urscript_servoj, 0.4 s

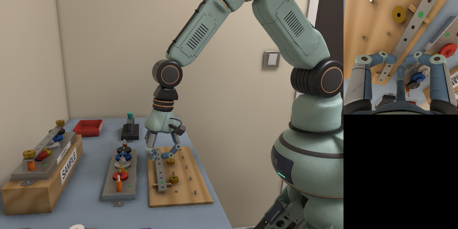R joints -10 30 104 0 31 8, 498 99 899, 12 4 -99, 99 4 12, 21, tips 0 -19 133, 16 9 132, -16 9 132. Torso joints 277. Base. Camera 507 792 1236, -7 -96 -28, -100 7 1
servoj([-0.1800, 0.5188, 1.8219, -0.0064, 0.5435, 0.1392])
rq_move(218)
set_thumb([0.000, -0.019, 0.133])
set_index([0.016, 0.009, 0.132])
set_middle([-0.016, 0.009, 0.132])
set_torso([0.277])
set_base([0.000, 0.000, 0.0000])

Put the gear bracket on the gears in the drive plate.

servoj([-0.1843, 0.5833, 1.7085, -0.0267, 0.7124, 0.1605])
set_thumb([0.000, -0.018, 0.132])
